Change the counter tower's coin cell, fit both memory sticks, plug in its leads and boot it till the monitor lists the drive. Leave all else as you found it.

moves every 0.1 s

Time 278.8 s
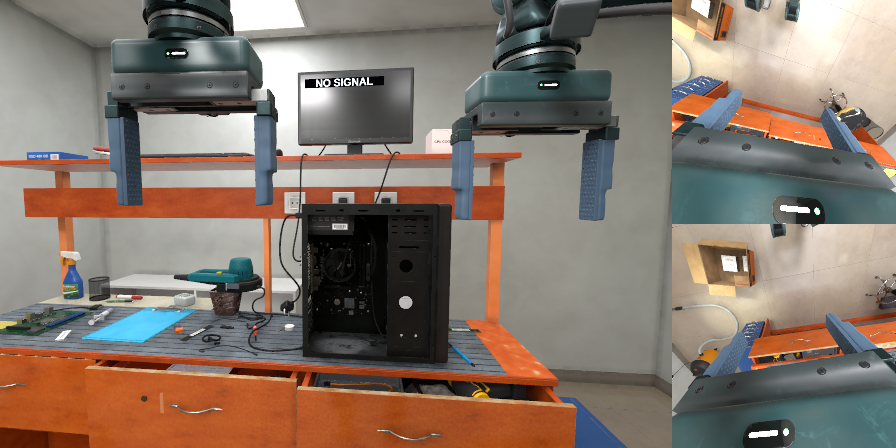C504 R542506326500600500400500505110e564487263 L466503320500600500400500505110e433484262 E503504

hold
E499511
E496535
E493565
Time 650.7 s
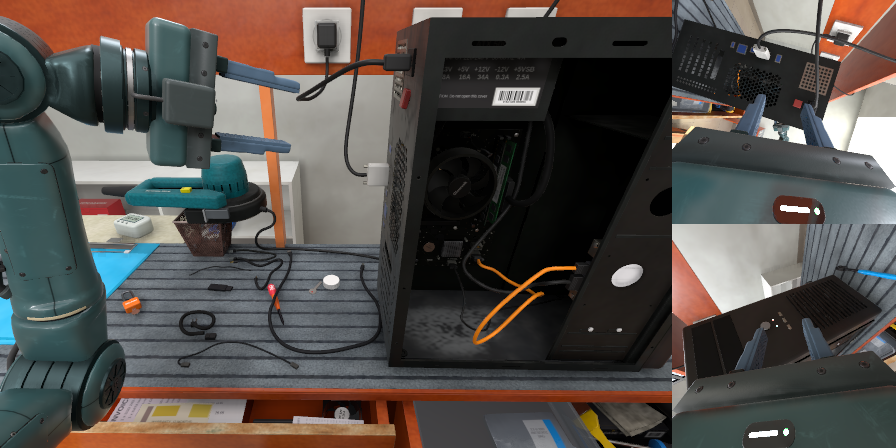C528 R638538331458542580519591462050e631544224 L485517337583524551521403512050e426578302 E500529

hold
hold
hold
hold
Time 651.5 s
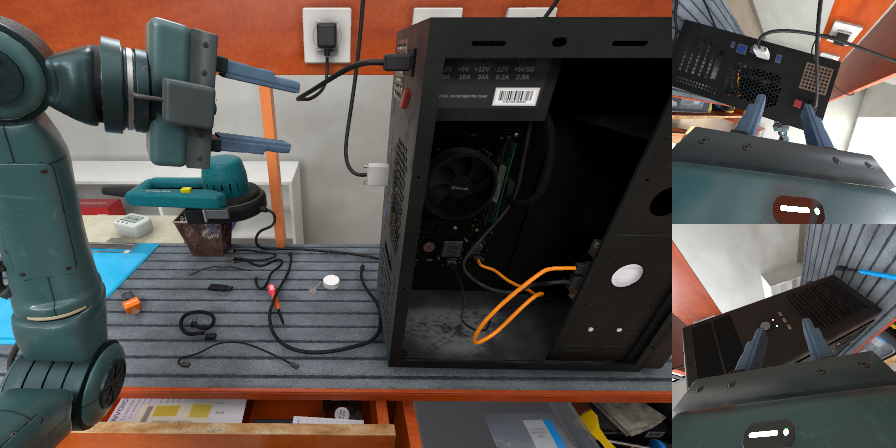C528 R638538331458542580519591462050e631544224 L485517337583524551521403512050e426578302 E500529

hold
hold
hold
hold
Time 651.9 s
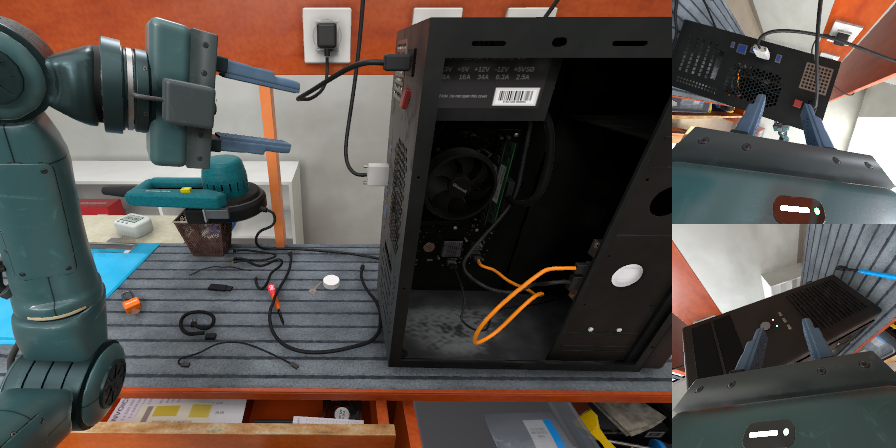C528 R638538331458542580519591462050e631544224 L485517337583524551521403512050e426578302 E500529

hold
hold
hold
hold
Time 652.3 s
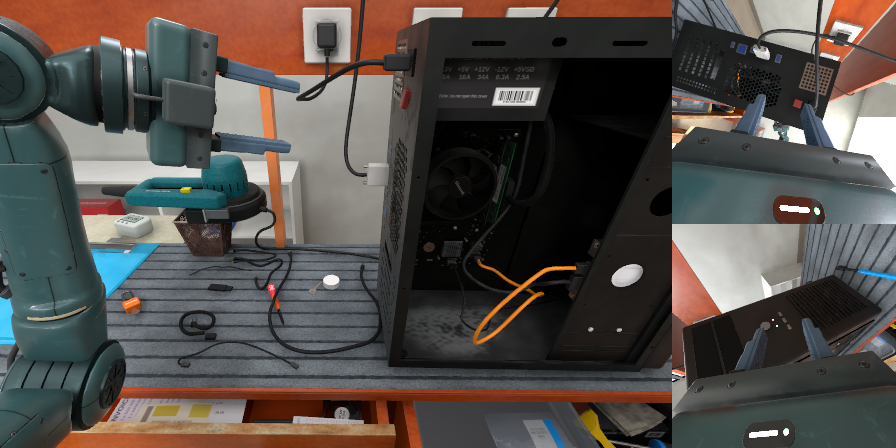C528 R638538331458542580519591462050e631544224 L485517337583524551521403512050e426578302 E500529

hold
hold
hold
hold
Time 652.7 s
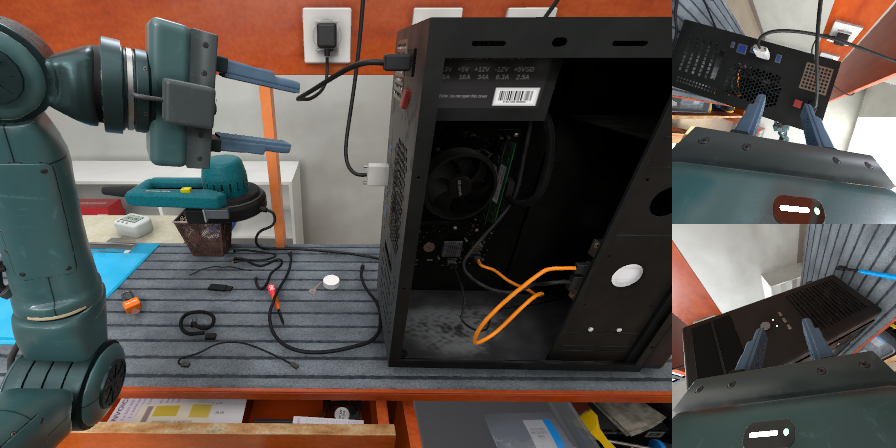C528 R638538331458542580519591462050e631544224 L485517337583524551521403512050e426578302 E500529

hold
hold
hold
hold
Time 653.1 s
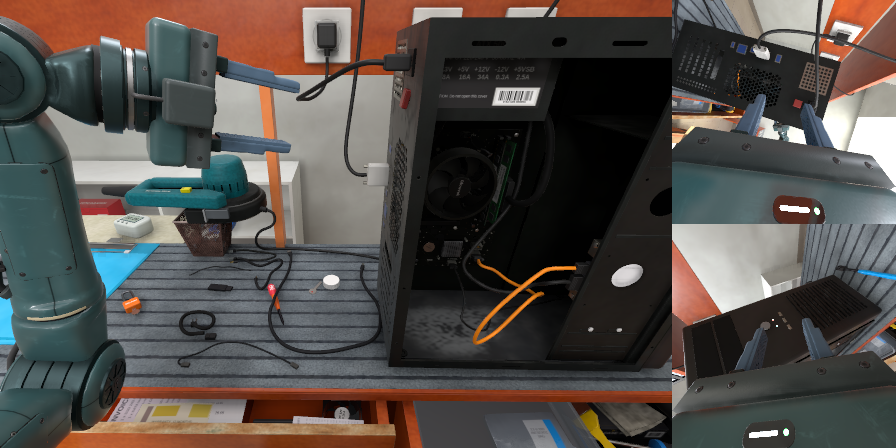C528 R638538331458542580519591462050e631544224 L485517337583524551521403512050e426578302 E500529

hold
hold
hold
hold
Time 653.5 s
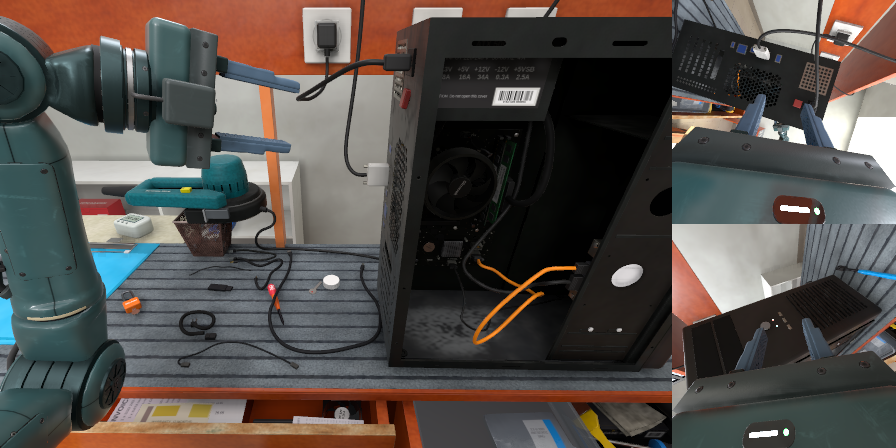C528 R638538331458542580519591462050e631544224 L485517337583524551521403512050e426578302 E500529

hold
hold
hold
hold
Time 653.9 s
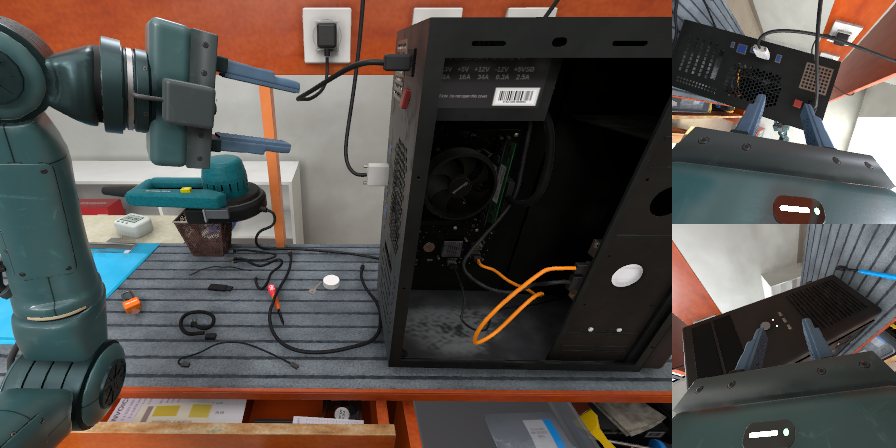C528 R638538331458542580519591462050e631544224 L485517337583524551521403512050e426578302 E500529

hold
hold
hold
hold
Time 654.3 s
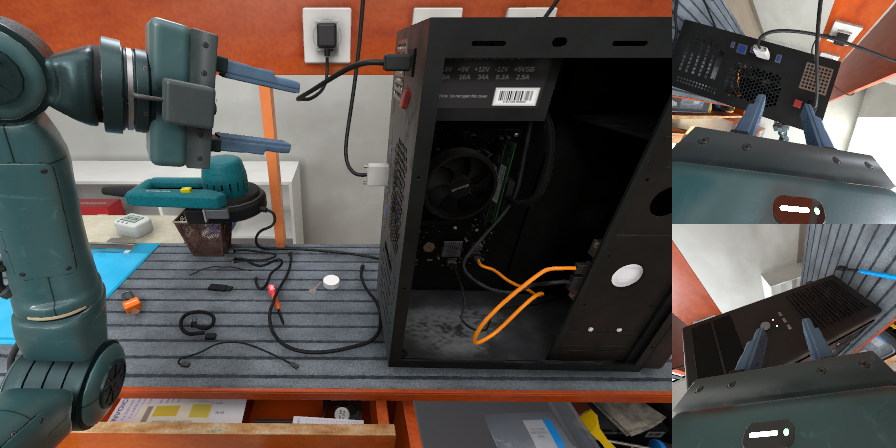C528 R638538331458542580519591462050e631544224 L485517337583524551521403512050e426578302 E500529

hold
hold
hold
hold
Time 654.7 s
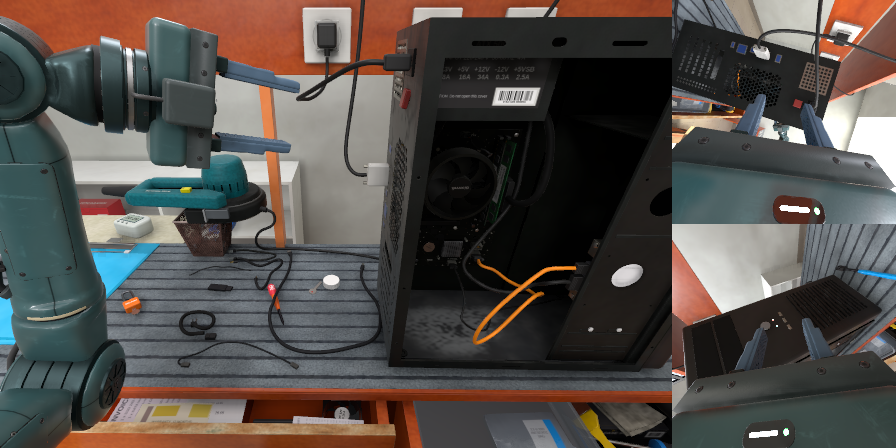C528 R638538331458542580519591462050e631544224 L485517337583524551521403512050e426578302 E500529

hold
hold
hold
hold
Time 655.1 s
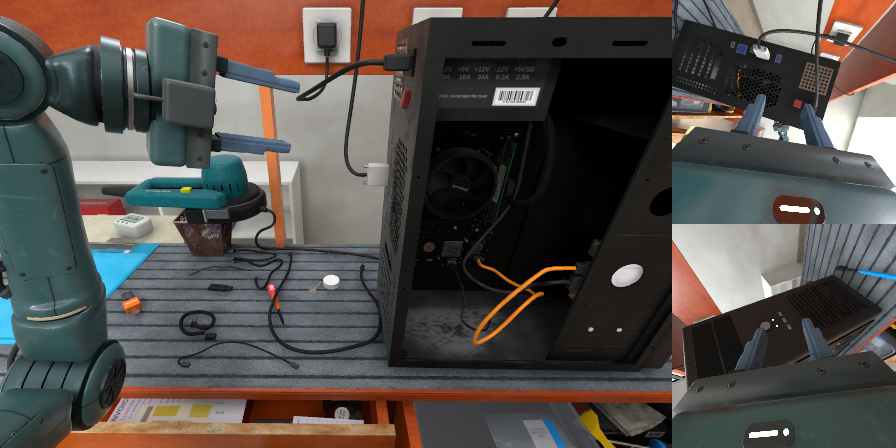C528 R638538331458542580519591462050e631544224 L485517337583524551521403512050e426578302 E500529

hold
hold
hold
hold
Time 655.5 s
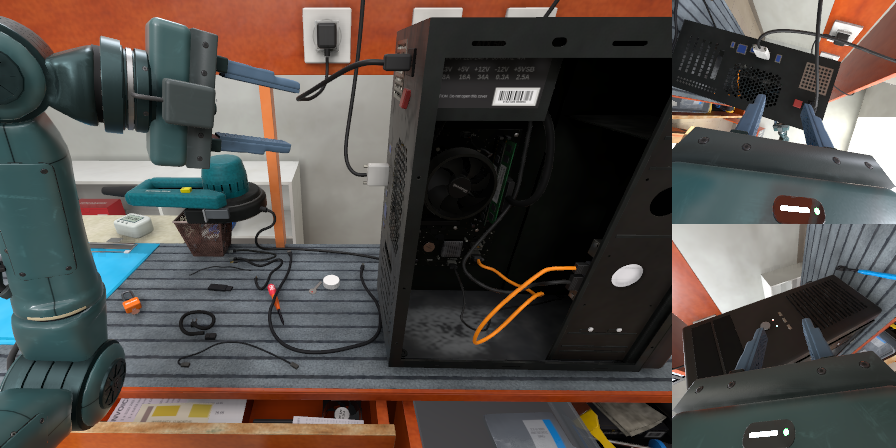C528 R638538331458542580519591462050e631544224 L485517337583524551521403512050e426578302 E500529

done
